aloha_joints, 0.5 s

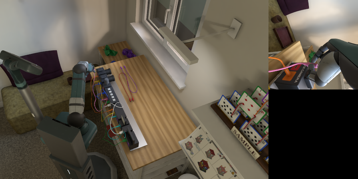R joints -23 57 80 -8 -42, 741 283 910, 48 -23 -85, 56 82 9, 1, tips 19 34 107, 19 55 109, 7 46 62. Torso joints 679. Base. Camera -525 -606 2351, 62 23 -75, 38 -92 4
[-0.409, 0.996, 1.389, -0.145, -0.732, 0.01, 0.019, 0.034, 0.107, 0.019, 0.055, 0.109, 0.007, 0.046, 0.062, 0.679, 0.000, 0.000, 0.000]

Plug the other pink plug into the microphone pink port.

[-0.377, 1.032, 1.323, -0.121, -0.735, 0.00, 0.019, 0.043, 0.102, 0.021, 0.045, 0.103, 0.007, 0.046, 0.062, 0.679, 0.000, 0.000, 0.000]
